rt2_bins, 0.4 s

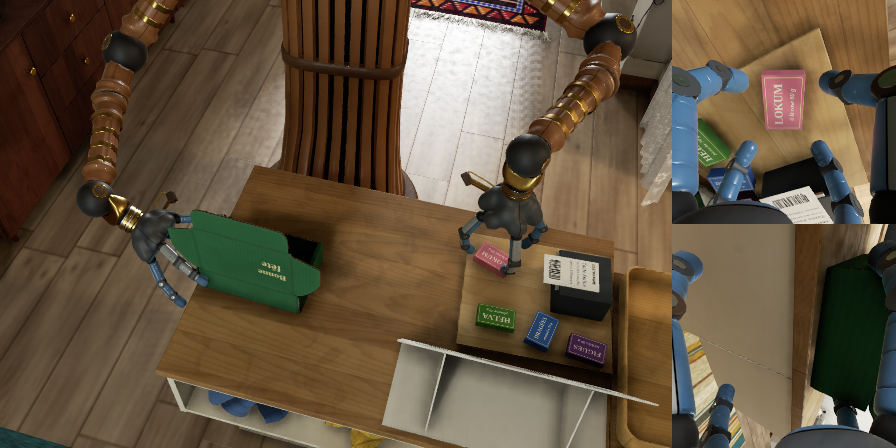R 706 -178 826, 9 85 -51, 74 29 61, 195, tips 0 -110 179, 114 -6 176, -5 111 178, -110 0 179. L 593 475 923, 0 0 -100, -95 -31 0, 102, tips 0 60 179, 61 0 179, 0 -61 179, -61 0 179. Base. Camera 1537 283 2119, -61 -11 -78, -19 98 1

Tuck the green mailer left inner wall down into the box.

0 128 128 125 128 128 128 8 128 114 119 146 127 123 127 147 123 115 128 120 130 130 108 128 128 128 123 128 128 128 128 128 128 128 128 128 128 128 128 128 128 128
